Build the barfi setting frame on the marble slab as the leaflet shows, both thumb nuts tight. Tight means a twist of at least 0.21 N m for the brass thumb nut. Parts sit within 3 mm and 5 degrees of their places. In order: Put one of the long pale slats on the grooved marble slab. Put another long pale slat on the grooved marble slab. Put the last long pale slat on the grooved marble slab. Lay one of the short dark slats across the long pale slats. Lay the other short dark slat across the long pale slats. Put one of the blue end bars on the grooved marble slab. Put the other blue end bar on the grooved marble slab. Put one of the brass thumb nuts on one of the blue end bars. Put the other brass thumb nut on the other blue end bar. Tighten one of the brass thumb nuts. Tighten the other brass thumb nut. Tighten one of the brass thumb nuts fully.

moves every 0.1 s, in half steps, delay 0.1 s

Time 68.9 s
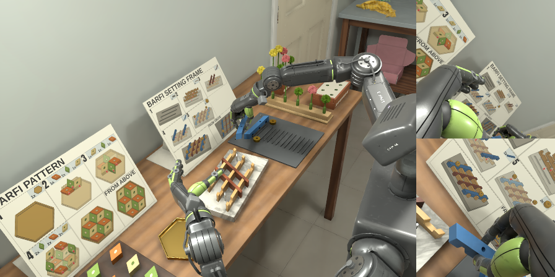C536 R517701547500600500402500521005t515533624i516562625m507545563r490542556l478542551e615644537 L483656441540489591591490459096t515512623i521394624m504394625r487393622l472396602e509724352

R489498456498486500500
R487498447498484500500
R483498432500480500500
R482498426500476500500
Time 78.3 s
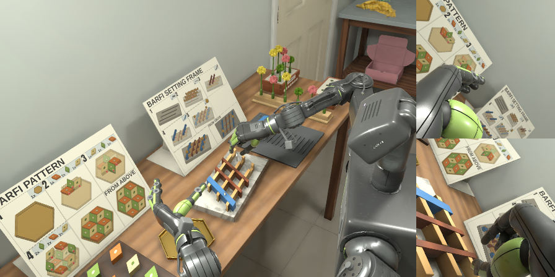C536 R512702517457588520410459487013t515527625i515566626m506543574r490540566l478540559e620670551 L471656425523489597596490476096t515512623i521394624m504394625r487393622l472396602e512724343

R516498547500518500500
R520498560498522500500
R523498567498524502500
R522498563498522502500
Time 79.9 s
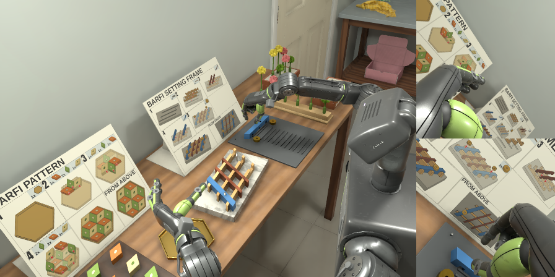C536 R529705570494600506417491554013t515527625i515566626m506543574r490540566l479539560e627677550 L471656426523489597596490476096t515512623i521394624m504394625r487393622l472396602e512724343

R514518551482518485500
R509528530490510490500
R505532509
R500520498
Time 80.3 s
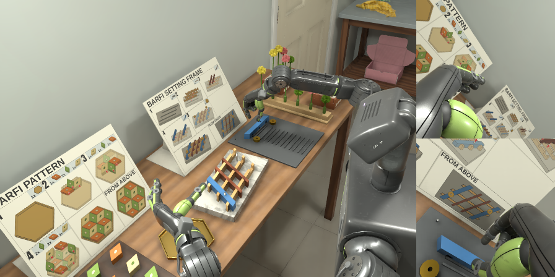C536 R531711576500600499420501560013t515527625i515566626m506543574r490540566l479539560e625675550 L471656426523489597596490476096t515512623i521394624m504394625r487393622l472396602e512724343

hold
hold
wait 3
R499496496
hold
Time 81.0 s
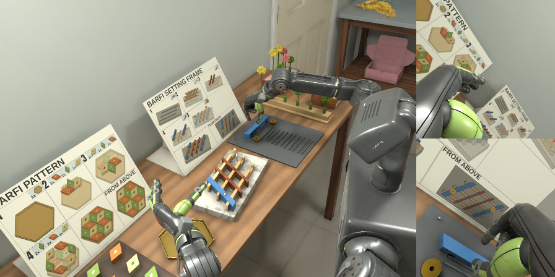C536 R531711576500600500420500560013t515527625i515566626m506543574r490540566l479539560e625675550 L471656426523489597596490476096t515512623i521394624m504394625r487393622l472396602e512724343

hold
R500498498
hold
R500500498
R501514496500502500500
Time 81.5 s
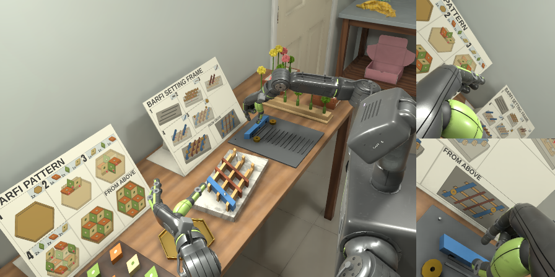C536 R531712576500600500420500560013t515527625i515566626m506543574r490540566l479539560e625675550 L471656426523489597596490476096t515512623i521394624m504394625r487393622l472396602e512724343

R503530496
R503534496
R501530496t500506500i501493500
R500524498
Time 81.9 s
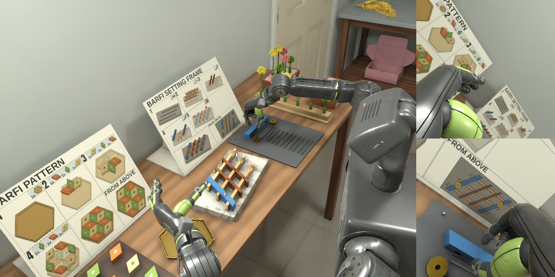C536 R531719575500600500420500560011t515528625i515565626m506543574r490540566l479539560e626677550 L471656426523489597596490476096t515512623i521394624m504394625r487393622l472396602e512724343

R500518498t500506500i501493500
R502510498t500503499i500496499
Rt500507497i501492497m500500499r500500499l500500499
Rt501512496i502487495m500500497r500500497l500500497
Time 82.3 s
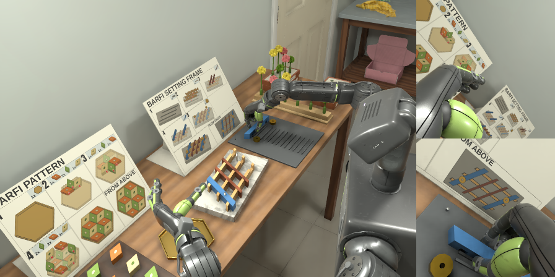C536 R531721575500600500420500560006t515531625i515561626m506544574r490540566l479539559e626677550 L471656426523489597596490476096t515512623i521394624m504394625r487393622l472396602e512724343

R500498498t501514496i502485495l501500497
R500492498m500500497r500500497
R500468498m500500497r500500497l501501497
R501440496m500500497
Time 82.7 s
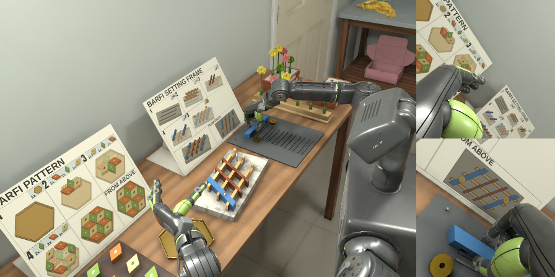C536 R531719575500600500420500560005t515532624i515560626m507544570r490540562l479539556e626677550 L471656426523489597596490476096t515512623i521394624m504394625r487393622l472396602e512724343

R501422494m500500497r500500497
R498418489502496500500m500500497r500500497l500500498
R493434470500482500500
R490454450500470500500m500500497r500501497l500500498
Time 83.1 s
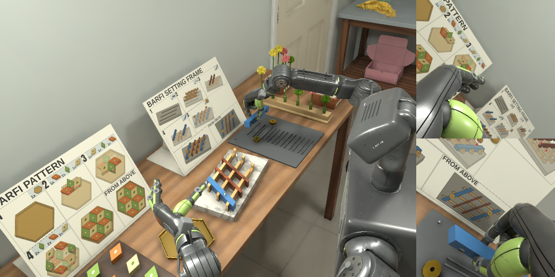C536 R530704572500600500417500556006t515532624i515560626m507544567r491540559l479540553e624674551 L471656426523489597596490476096t515512623i521394624m504394625r487393622l472396602e512724343

R488476437500464500500
R487490433500462500500m500500497l500501499
R487498433500464500500m500501498r499501499l500501499
R486498437500466500500
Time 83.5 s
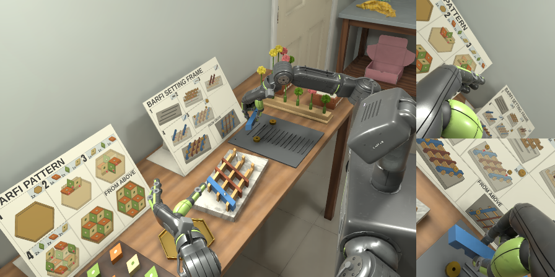C536 R528701559500600500405499532006t515532624i515560626m507544564r490541557l479541552e624673551 L471656426523489597596490476096t515512623i521394624m504394625r487393622l472396602e512724343

R488498449500470500500
R493498460500476500500m500500499r500501499l500501499
R493498460500478500500
R491498456498476500500
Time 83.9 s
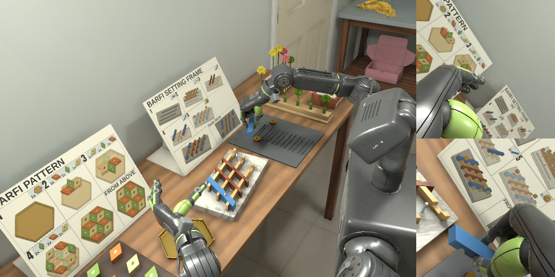C536 R526701549500600501401500512006t515532624i515560626m507545563r490542556l478542551e623671551 L471656426523489597596490476096t515512623i521394624m504394625r487393622l472396602e512724343

R490498450498472500500
R490498450500472500500
R491496456500476500500
R494498462500480500500e489496502
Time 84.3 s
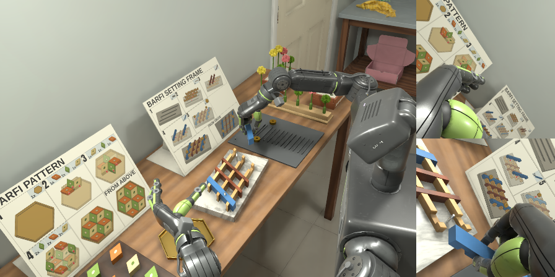C536 R523701539500600500400500493006t515532624i515560626m507545562r490542556l478542551e620668551 L471656426523489597596490476096t515512623i521394624m504394625r487393622l472396602e512724343

R493498458502476500500e487494502
R491498446502470500500e479490503
R488496437504464503500e475484502
R487498433506462503500
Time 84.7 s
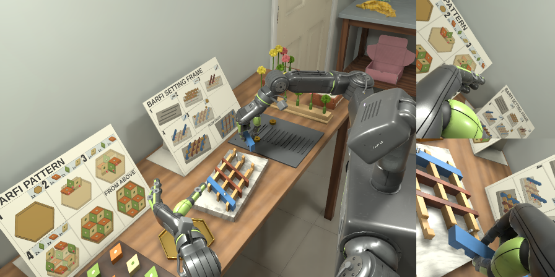C536 R521701529499600502404500471006t515532624i515560626m507545562r490542556l478542551e616666552 L471656426523489597596490476096t515512623i521394624m504394625r487393622l472396602e512724343

R487498435508464503500
R490500439508466503500
R493510456504476503500
R496520475502486500500
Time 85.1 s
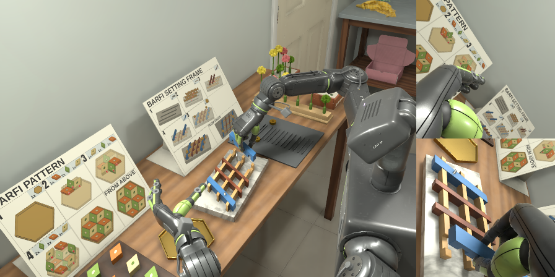C536 R519702517496600507414500449006t515532624i515560626m507545562r490542556l478542551e611662551 L471656425523489597596490476096t515512623i521394624m504394625r487393622l472396602e512724343

R500516490500494500500
R501504496
hold
hold
R502498500498500500500
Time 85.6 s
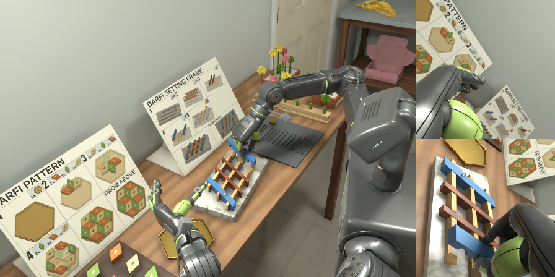C536 R518705515496600507415500447006t515532624i515560626m507545562r490542556l478542551e610662552 L471656425523489597596490476096t515512623i521394624m504394625r487393622l472396602e512724343

R500502500496500499500
R500506500
R502508498
R502508498
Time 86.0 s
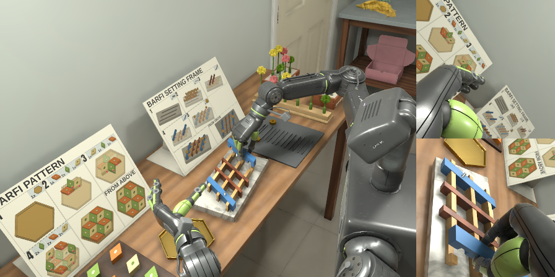C536 R518706516496600505415499447006t515532624i515560626m507545562r490542556l478542551e610662552 L471656425523489597596490476096t515512623i521394624m504394625r487393622l472396602e512724343

R500508498
R500510498
R502512498
R502514498
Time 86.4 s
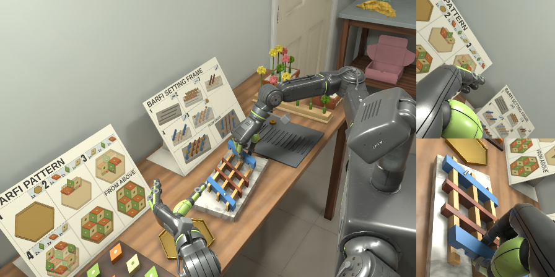C536 R518708515496600505415499447006t515532624i515560626m507545562r490542556l478542551e610663552 L471656425523489597596490476096t515512623i521394624m504394625r487393622l472396602e512724343

R502514498e498494498
R500508498
hold
hold
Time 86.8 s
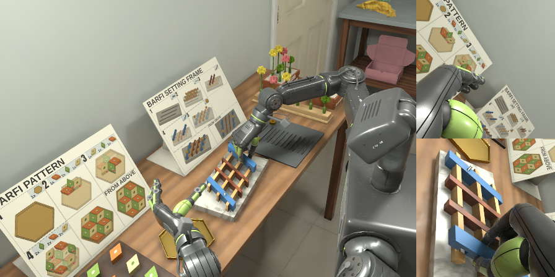C536 R518711515496600505415499447006t515532624i515560626m507545562r490542556l478542551e610662552 L471656425523489597596490476096t515512623i521394624m504394625r487393622l472396602e512724343

hold
R502506498
R502512498
R502516500
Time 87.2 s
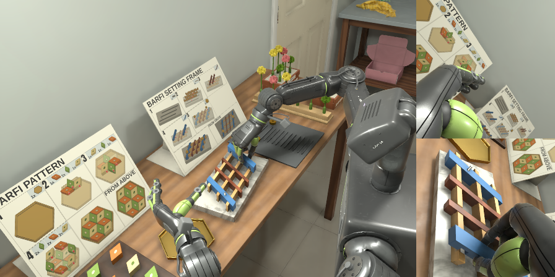C536 R519712515496600505415499447006t515532624i515560626m507545562r490542556l478542551e610663552 L471656425523489597596490476096t515512623i521394624m504394625r487393622l472396602e512724343

R500516500
R500516498
R502514498
R502508498
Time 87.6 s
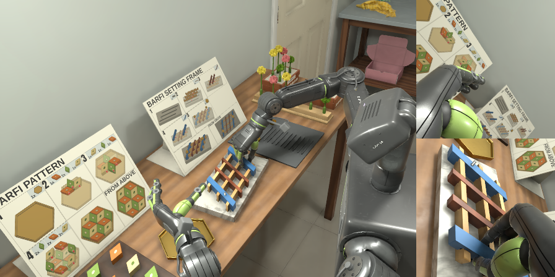C536 R518716516496600505415499447006t515532624i515560626m507545562r490542556l478542551e610663552 L471656425523489597596490476096t515512623i521394624m504394625r487393622l472396602e512724343

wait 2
Rt501507498i501493498
R500498498t501500500i500499500
R500496498t500498500i500502500
R500494498t500496500i499504500
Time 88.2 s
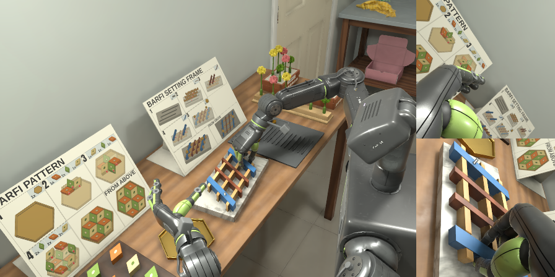C536 R518717515496600505415499447008t515530625i515562626m507545562r490542556l478542551e610663552 L471656425523489597596490476096t515512623i521394624m504394625r487393622l472396602e512724343

R502480498t500495500i500506500m500500502r500499502l500499501
R502462498i499505500m500499507r500497503l501498505
R502454500t500499500i500502500m500499505r500498506l500499504
R500454498m500497505l501498504
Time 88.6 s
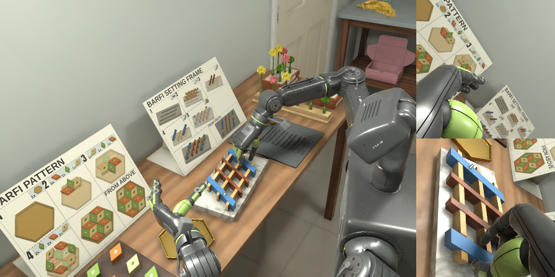C536 R519710516496600505415499447015t515526625i515567626m507544567r490540559l479540554e611662551 L471656425523489597596490476096t515512623i521394624m504394625r487393622l472396602e512724343

R500460498m499500505r500500503l500499504
R500470498t500501500m499500505r500500502l500499504
Rr500500502
R500494498m500500502r500500502
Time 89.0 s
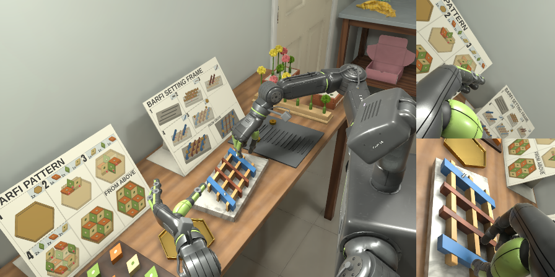C536 R518704515496600505415499447013t515527625i515567626m506543572r490540563l478539558e610660551 L471656425523489597596490476096t515512623i521394624m504394625r487393622l472396602e512724343

Rm500501502r500500502l501500501
Ri500499499r500500502
Ri500500499
Rt500496501i500506501m500500505
Rt500484502i501517502m499503521
Rt500471500i504529501m498525542
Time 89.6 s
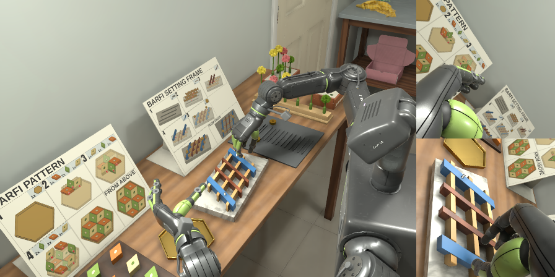C536 R518704515496600505415499447016t515526625i515570626m506543577r490540566l479539559e610660551 L471656425523489597596490476096t515512623i521394624m504394625r487393622l472396602e512724343

Rt500467498i508532498m499549545
Rt500474497m500558530
Ri505512497m502538509
Rm502520500
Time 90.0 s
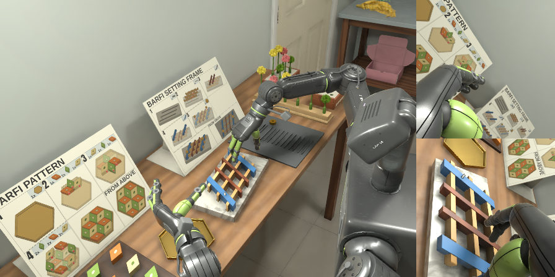C536 R518704515496600505415499447094t515490624i523604625m505594626r490540566l479539559e610660551 L471656425523489597596490476096t515512623i521394624m504394625r487393622l472396602e512724343

Rm501507499
hold
Ri500502499 Lr500502500
Li501500500m501500500r500520501l501508504
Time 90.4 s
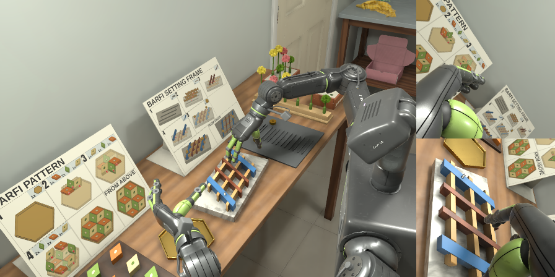C536 R518704515496600505415499447096t515488623i523603625m506606625r490540566l479539559e610660551 L471656425523489597596490476096t515512623i521394624m504394625r487393622l472396602e512724343

Li502500500r501552487l503537506
Lm502500500r502563458l507561486
Li502500500r502544447l507556457
Lr502516459l505529452
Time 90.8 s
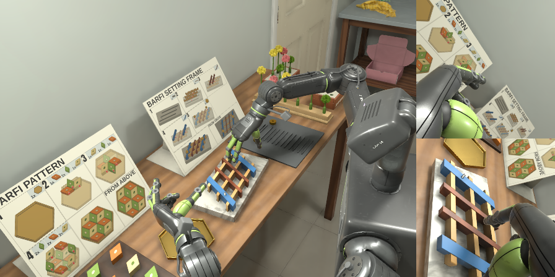C536 R518704515496600505415499447096t515488623i523601626m506606625r490540566l479539559e610660551 L471656425523489597596490476096t515512623i523395624m506394625r489459585l478456591e512724343

Lr501502485l501504470
Lr500500498l500499493
Lr500500498l500500498
R502486500t500515501i500492499m500489500 Lr500499497l500500498
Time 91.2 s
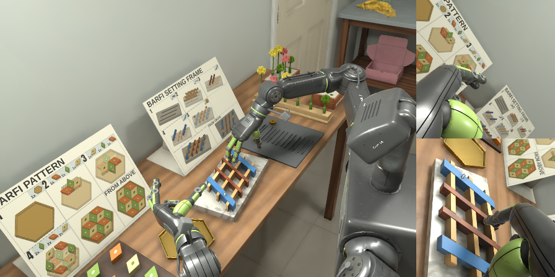C536 R518704515496600505415499447096t515488623i523601626m506606625r490540566l479539559e610660551 L471656425523489597596490476096t515512623i524395624m506394625r490460570l479461562e512724343

R502462500t500516501i500491499m500487500 Ll500500498
R505444507502504502500t500515501i500491499m500488500 Lr500500498
R511446520504514511500t500512500i501490499m500488500
R516458535505522519500t500514500i501487500m500488500
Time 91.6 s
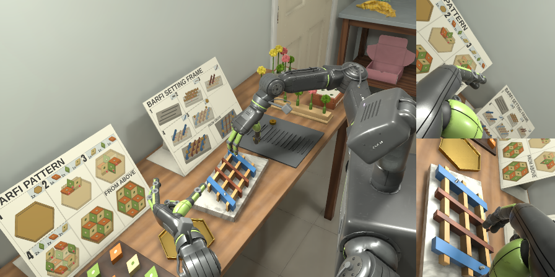C536 R519695518493600506413497451071t515505624i523591625m506592625r490540566l479539559e613659551 L471656425523489597596490476096t515512623i524395624m506394625r490460567l479461560e512724343

R519474542506526521500t500514500i500486500m500488500
R521488546508528522500t500511500i500487500m500488500
R520492548507530519500t500502500i500495500m500490500
R517494543504528515500t500502500i500496500m500495500
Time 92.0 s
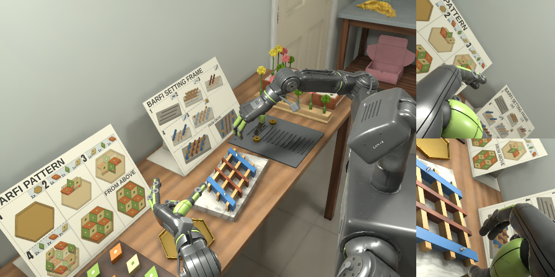C536 R523692528479597514406484470042t515519624i524575625m506576625r490540566l479539559e623671551 L471656425523489597596490475096t515512623i524395624m506394625r490460566l479461560e512724343

R512494535503524509500t500499500i500500501m501500500
R511496532499522504500t500505499i500497500m500499499l500500499
R512496535498522502500t500501500i499500500m500499500l500500501
R514498539498522502500t500506499i500497499m500496499r500500499l500500499
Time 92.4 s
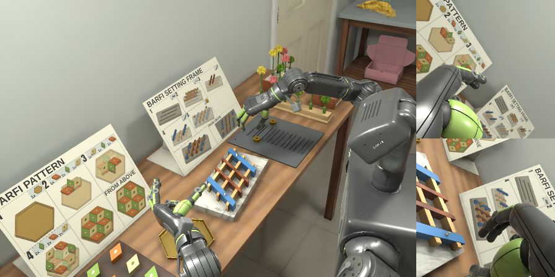C536 R525691536478596517403480487038t515521624i524573625m506574625r490540566l479539559e627677550 L471656425523489597596490476096t515512623i524395624m506394625r490460566l479461560e512724343

R512498537498522502500t500501500i500499500m500500501r500500501l500500501
R512498535498522502500t500506500i500496500m500499500r500501499l500500499
R511500532498522500500t500498501i500501501m500500501r500500501l500500501
R510502536494522497500i500501500
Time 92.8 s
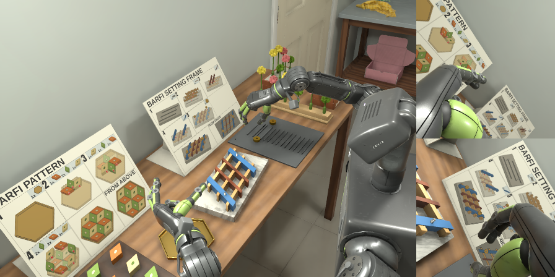C536 R528691545480596518402479503033t515524624i523571625m506573625r490540565l479539559e629680549 L471656426523489597596490476096t515512623i524395624m506394625r490460566l479461560e512724343

R511502542489526492500
R512502547484528487500t500498500
R512504547480528484500
R511514542480526484500
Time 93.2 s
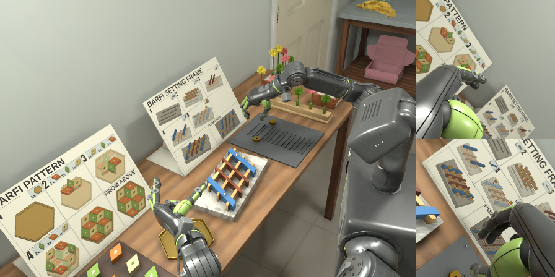C536 R531693554491599510404489524037t515521625i524572625m506573626r490540566l478539560e627678550 L471656426523489597596490476096t515512623i524395624m506394625r490460566l479461560e512724343

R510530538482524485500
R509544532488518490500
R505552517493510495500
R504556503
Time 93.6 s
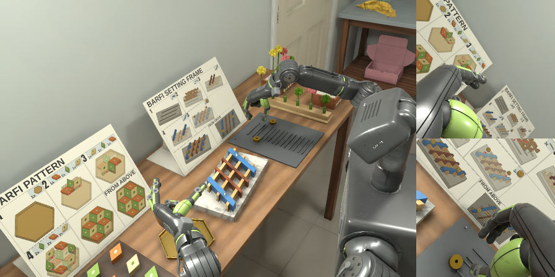C536 R533702561500600500407500538037t515521625i524572625m506573626r490540566l478539560e627677550 L471656426523489597596490476096t515512623i524395624m506394625r490460566l479461560e512724343

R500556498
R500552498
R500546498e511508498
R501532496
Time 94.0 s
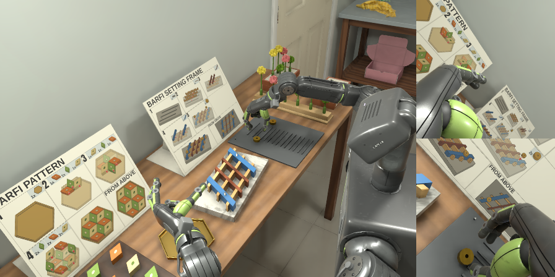C536 R533713561500600500407500538037t515521625i524572625m506573626r490540566l478539560e629681549 L471656426523489597596490476096t515512623i524395624m506394625r490460566l479461560e512724343

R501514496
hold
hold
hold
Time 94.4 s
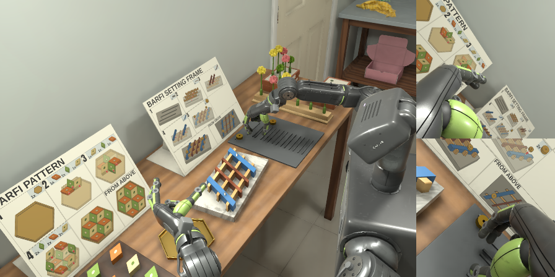C536 R533716561500600500407500538037t515521625i524572625m506573626r490540566l478539560e630681549 L471656426523489597596490476096t515512623i524395624m506394625r490460566l479461560e512724343

R477498506
R453498516
R438496520
R438496520
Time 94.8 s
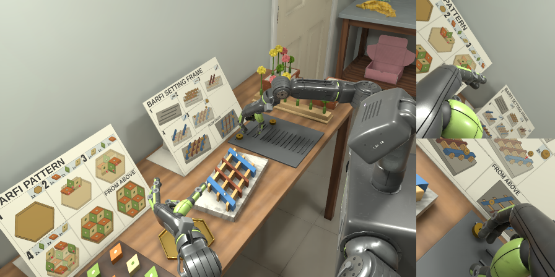C536 R524716564500600500407500538037t515521625i524572625m506573626r490540566l478539560e623673551 L471656426523489597596490476096t515512623i524395624m506394625r490460566l479461560e512724343

R446496517
R463498512
R483498505
R496496499
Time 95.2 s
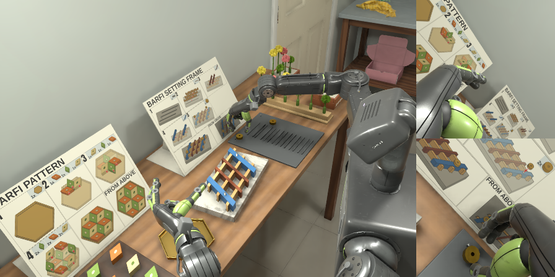C536 R516716567500600500407500538037t515521625i524572625m506573626r490540566l478539560e614665552 L471656426523489597596490476096t515512623i524395624m506394625r490460566l479461560e512724343

hold
hold
hold
R503518496
